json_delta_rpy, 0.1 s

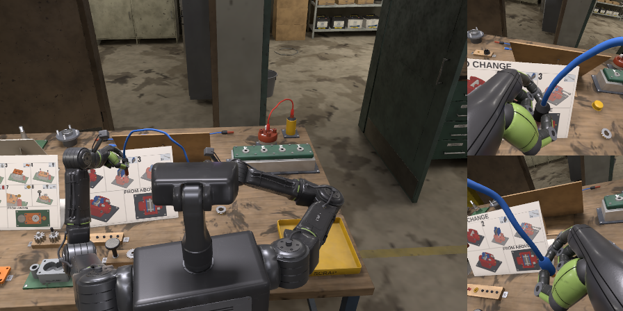R 509 -28 310, 20 76 -61, 96 -27 -1, 4, tips 17 34 106, 18 61 107, 6 45 63, -10 43 56, -22 42 50. L 607 177 341, 13 -70 -71, -98 -18 -1, 6, tips 18 -33 106, 18 -64 107, 6 -45 63, -10 -43 56, -22 -42 51. Base. Camera -554 38 1106, 82 -17 -55, -20 -98 0

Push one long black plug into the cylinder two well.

{"right": {"position": {"x": -0.6, "y": -0.2, "z": 0.2}, "grip": 0.00}, "left": {"position": {"x": 0.0, "y": -0.8, "z": 0.0}, "grip": 0.00}}
